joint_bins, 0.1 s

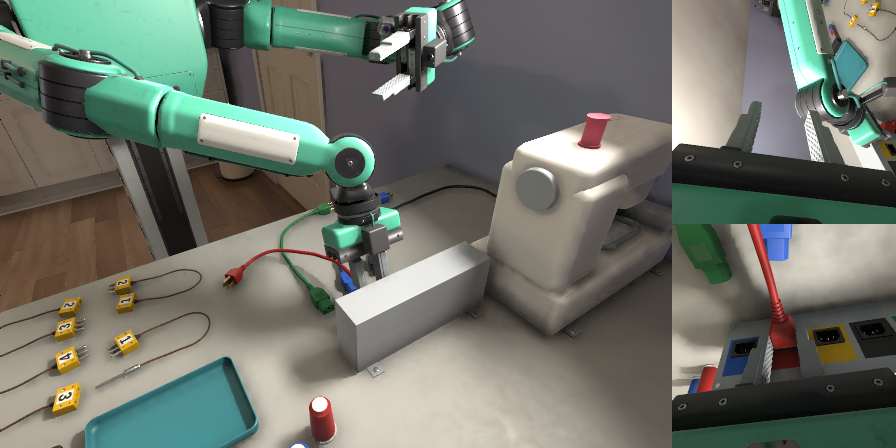R joints 82 -16 -109 34 -97 66 -118, 752 135 63, 30 -5 -95, 11 99 -1, 26. L joints 67 60 -60 91 147 -55 23, 651 239 355, 20 -96 -20, -9 18 -98, 48. Torso joints 573. Camera 1073 -150 466, -69 48 -54, 60 80 -5

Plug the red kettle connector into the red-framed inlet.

131 133 127 141 126 128 137 38 128 129 128 130 128 129 128 111 128
